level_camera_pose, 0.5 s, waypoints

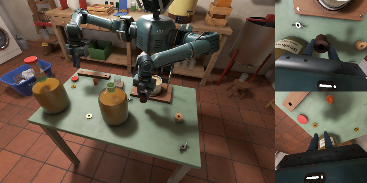R -374 474 724, -14 97 -20, 83 0 -55, 20. L 43 534 524, 0 100 0, 92 0 -39, 42. Base. Camera 1400, 1 69 72, 100 -2 0
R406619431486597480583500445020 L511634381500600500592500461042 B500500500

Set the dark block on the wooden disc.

R406618431 L523617407501600500598499479033
